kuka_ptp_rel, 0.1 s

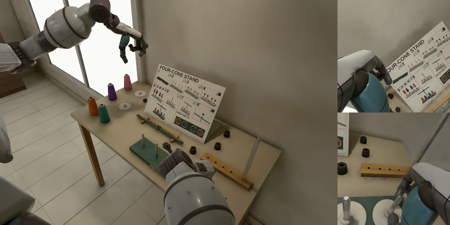R joints 66 53 -84 118 16 -69 102, 602 -167 59, 6 19 -98, 94 -33 -1, 19, tips 24 30 134, 25 85 136, 9 54 91. L joints 52 59 -19 117 55 -86 34, 661 369 375, -1 -5 -100, -100 1 1, 41, tips 22 -13 152, 24 -94 140, 9 -54 93. Torso joints 520. Base. Camera 204 -492 789, 49 62 -61, 79 -61 1

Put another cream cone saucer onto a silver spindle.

R: PTP_REL {A1 0.66, A2 0.48, A3 0.83, A4 1.25, A5 1.28, A6 -1.08, A7 -0.67}
R: GRIP(20.7)
L: PTP_REL {A1 -1.55, A2 0.04, A3 0.30, A4 -2.23, A5 0.07, A6 2.69, A7 -1.85}
L: GRIP(29.0)
L: SET_thumb({thumb_x 1.2, thumb_y -3.7, thumb_z -6.3})
L: SET_index({index_x -0.2, index_y -1.0, index_z -0.4})
